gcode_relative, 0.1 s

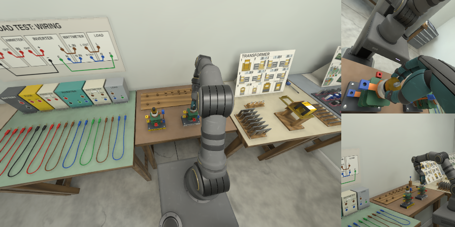R 406 -55 146, 0 0 -100, -87 50 0, 25, tips 13 19 105, 21 57 106, 6 58 106. Base. Head -10 52. Camera 14 146 613, 61 -11 -79, -17 -99 0

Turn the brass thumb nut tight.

G91 G1 X0.4 Y0.0 Z-0.1 A0.0 B0.0 C-3.9 S8.6
M100 (thumb) 1.4 11.4 -5.3
M100 (index) -0.4 -5.8 -1.9
M100 (middle) -0.5 -5.4 -2.3
